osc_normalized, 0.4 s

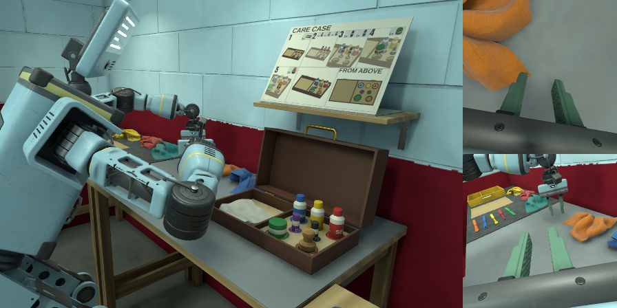R 468 -97 211, 36 92 -13, 93 -37 0, 24. L 651 212 72, -4 -15 -99, -90 43 -3, 34. Base. Camera -90 -1109 477, 57 78 -25, 81 -58 3

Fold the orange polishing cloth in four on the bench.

[0.000, 0.000, 0.000, 0.000, 0.000, 0.000, 0.57, 0.165, -0.041, -0.069, 0.203, -0.075, -0.131, 0.38, 0.000, 0.000, 0.000]
